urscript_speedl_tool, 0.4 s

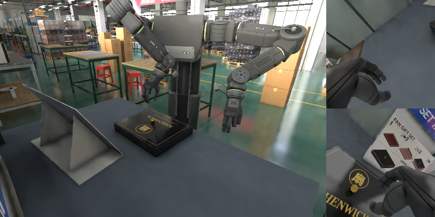R -57 321 816, -3 100 -2, -77 -3 -64, 32, tips 13 17 104, 20 62 105, 5 61 105, -8 34 55, -18 32 49. L 246 355 606, 0 100 0, 36 0 93, 22, tips 13 -22 105, 20 -56 106, 5 -57 105, -9 -34 55, -18 -33 50. Base. Camera 478, 0 41 91, 100 0 0

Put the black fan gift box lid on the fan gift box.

speedl(in_tool([-0.001, -0.001, -0.001, 0.00, 0.00, -0.01]), a=5) # right
rq_move(157) # right
set_thumb([0.000, 0.000, 0.000]) # right
set_index([0.000, 0.000, 0.000]) # right
set_middle([0.000, 0.000, 0.000]) # right
set_ring([0.000, 0.000, 0.000]) # right
set_little([0.000, 0.000, 0.000]) # right
speedl(in_tool([-0.001, 0.000, 0.000, 0.00, 0.00, 0.00]), a=5) # left
rq_move(188) # left
set_thumb([0.000, 0.000, 0.000]) # left
set_index([0.000, 0.000, 0.000]) # left
set_middle([0.000, 0.000, 0.000]) # left
set_ring([0.000, 0.000, 0.000]) # left
set_little([0.000, 0.000, 0.000]) # left
set_base([0.000, 0.000, 0.000])
